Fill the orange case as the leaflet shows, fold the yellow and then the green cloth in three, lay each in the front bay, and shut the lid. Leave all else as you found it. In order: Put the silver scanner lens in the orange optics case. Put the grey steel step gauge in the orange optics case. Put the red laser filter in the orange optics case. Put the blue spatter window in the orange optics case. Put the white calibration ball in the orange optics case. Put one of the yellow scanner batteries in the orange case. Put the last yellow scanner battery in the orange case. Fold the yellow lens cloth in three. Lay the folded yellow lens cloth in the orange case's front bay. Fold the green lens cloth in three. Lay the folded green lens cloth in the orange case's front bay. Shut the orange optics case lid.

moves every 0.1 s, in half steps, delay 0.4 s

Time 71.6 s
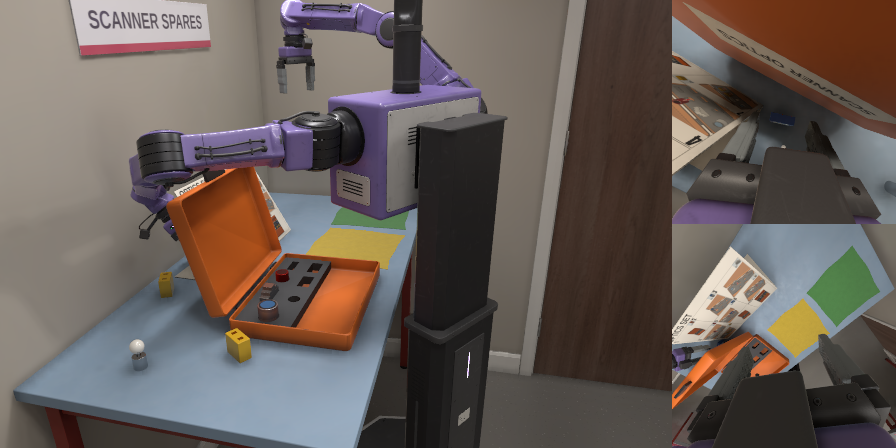C520 R471535649500600500577500564094e543492607 L415625545557582503505500400067e420545476

Le497460520
Le496452526
L500500500e497448531
Le498444538
Le500440545
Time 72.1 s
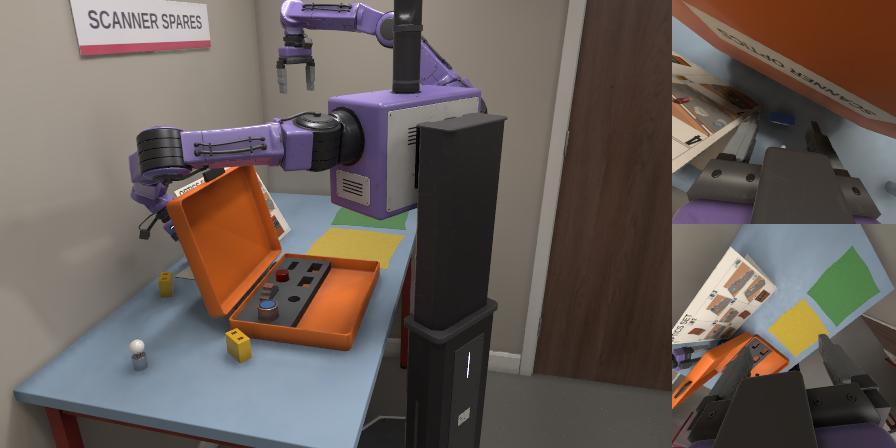C520 R471535649500600500577500564094e543492607 L415625545557582503505500400067e420543477

Le502440550
Le506436558
Le508440563
Le512442569
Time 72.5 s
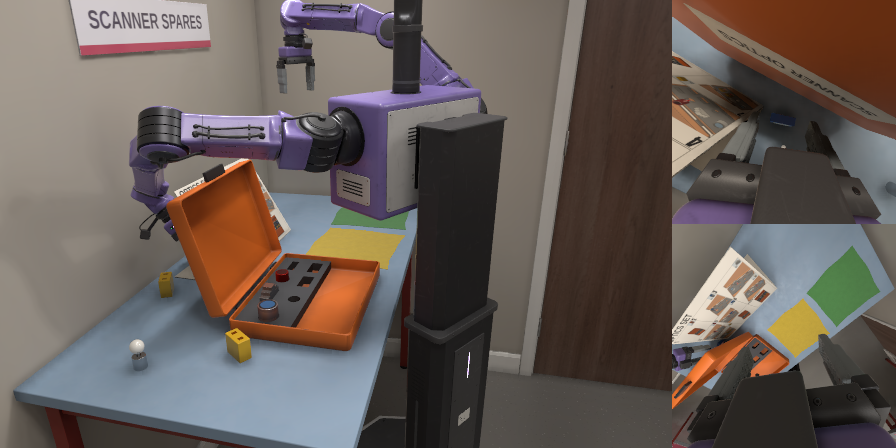C520 R471535649500600500577500564094e543492607 L416625545558582503505500400067e419535482

Le511458556
hold
hold
hold
